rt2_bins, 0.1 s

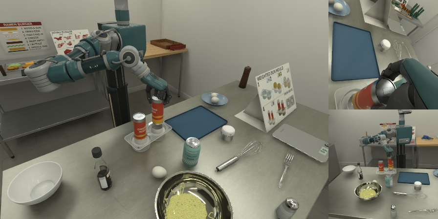R 471 -183 200, 0 0 -100, 77 63 0, 45, tips 15 16 124, 24 76 125, 6 76 126, -10 42 56, -22 42 51. Base. Camera 888 -651 568, -53 65 -55, 77 64 3

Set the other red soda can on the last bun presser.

0 129 128 127 128 128 128 174 128 128 128 128 128 128 128 128 128 128 128 128 128 128 128 128 128 128
